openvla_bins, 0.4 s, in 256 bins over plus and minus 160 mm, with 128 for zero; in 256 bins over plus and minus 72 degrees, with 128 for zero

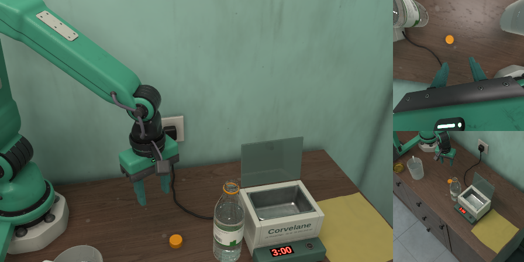R -93 133 712, 1 83 55, -79 34 -51, 48. Camera 652, -1 -83 -55

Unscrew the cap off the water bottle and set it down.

done
